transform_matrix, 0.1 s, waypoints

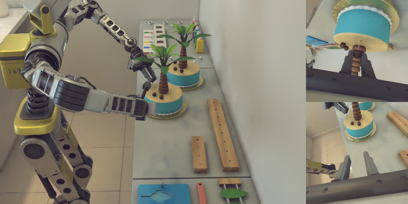R 415 -148 190, 20 79 -57, 97 -25 0, 32. L 469 201 132, 45 -69 -57, 83 55 0, 19. Base. Camera 349 -1368 1001, 7 84 -54, 100 -8 -1
right matrix: 0.147 0.968 0.202 0.415 0.554 -0.249 0.794 -0.148 0.819 -0.004 -0.573 0.190; gripper: 0.032
left matrix: -0.316 0.833 0.453 0.469 0.472 0.553 -0.687 0.201 -0.823 -0.003 -0.568 0.132; gripper: 0.019
base: 0.000 0.000 0.000

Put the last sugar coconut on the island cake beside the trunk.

right matrix: 0.147 0.969 0.198 0.415 0.558 -0.246 0.793 -0.148 0.817 -0.006 -0.576 0.191
left matrix: -0.317 0.832 0.455 0.477 0.473 0.554 -0.685 0.191 -0.822 -0.002 -0.569 0.132; gripper: 0.018
